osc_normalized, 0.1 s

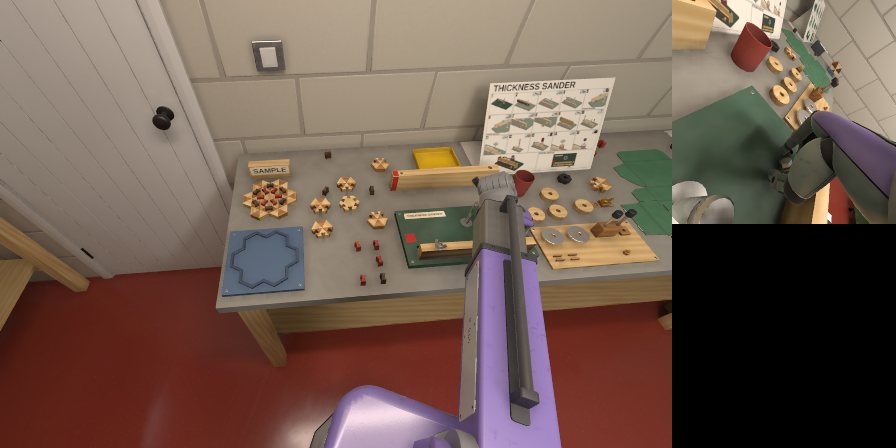R 699 -95 36, -10 -6 -99, 51 -86 0, 11, tips 15 26 121, 15 67 123, 6 36 87, -9 31 78, -18 32 70. Base. Camera 27 196 781, 57 20 -80, 33 -94 0

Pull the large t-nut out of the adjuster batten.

[0.000, 0.000, 0.000, 0.000, 0.000, 0.000, 0.70, 0.000, 0.000, 0.000, 0.004, 0.006, -0.004, 0.000, 0.000, 0.000, 0.000, 0.000, 0.000, 0.000, 0.000, 0.000, 0.000, 0.000, 0.000]
